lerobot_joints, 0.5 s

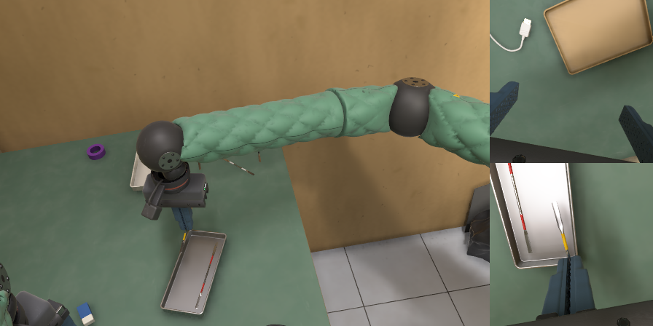R joints 83 27 -73 79 80 -102 120, 922 -104 60, 0 0 -100, 94 34 0, 2. L joints 104 44 -89 86 99 -101 43, 869 282 216, 0 0 -100, 0 100 0, 110. Torso joints 483. Camera 462 375 826, 38 -61 -69, -89 -44 -11
{"right_j1.pos": 82.6, "right_j2.pos": 26.8, "right_j3.pos": -72.7, "right_j4.pos": 78.6, "right_j5.pos": 80.0, "right_j6.pos": -101.8, "right_j7.pos": 119.5, "right_grip.pos": 2, "left_j1.pos": 103.6, "left_j2.pos": 43.6, "left_j3.pos": -88.9, "left_j4.pos": 85.9, "left_j5.pos": 98.8, "left_j6.pos": -100.8, "left_j7.pos": 43.2, "left_grip.pos": 100, "t1.pos": 483.2}

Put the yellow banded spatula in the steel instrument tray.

{"right_j1.pos": 81.5, "right_j2.pos": 23.8, "right_j3.pos": -72.3, "right_j4.pos": 78.7, "right_j5.pos": 78.7, "right_j6.pos": -101.6, "right_j7.pos": 129.1, "right_grip.pos": 0, "left_j1.pos": 103.7, "left_j2.pos": 43.6, "left_j3.pos": -88.9, "left_j4.pos": 86.0, "left_j5.pos": 98.8, "left_j6.pos": -100.9, "left_j7.pos": 43.3, "left_grip.pos": 100, "t1.pos": 483.1}
